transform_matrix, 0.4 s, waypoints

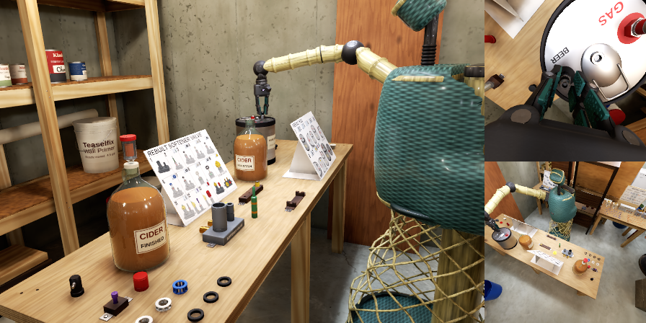R 946 -238 278, -1 -1 -100, 63 78 -1, 24. Base. Camera -308 1374 564, 64 -72 -27, -76 -65 -4
matrix: -0.780 0.626 -0.005 0.946 0.626 0.780 -0.006 -0.238 0.000 -0.008 -1.000 0.278; gripper: 0.024
base: 0.000 0.000 0.000

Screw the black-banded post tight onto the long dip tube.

matrix: -0.831 0.556 -0.005 0.947 0.556 0.831 -0.006 -0.240 0.001 -0.007 -1.000 0.276
